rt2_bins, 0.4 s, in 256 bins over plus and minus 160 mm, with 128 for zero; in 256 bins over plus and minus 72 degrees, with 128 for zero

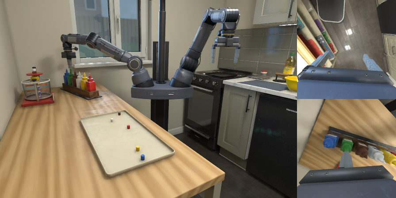R -109 -762 207, 0 0 -100, 36 93 0, 0. L 431 308 305, 0 0 -100, 0 100 0, 110. Base. Camera 1427 -101 395, -96 0 -29, 0 100 0

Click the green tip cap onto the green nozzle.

0 128 128 125 128 128 128 255 128 128 128 128 128 128 0 128 128 128
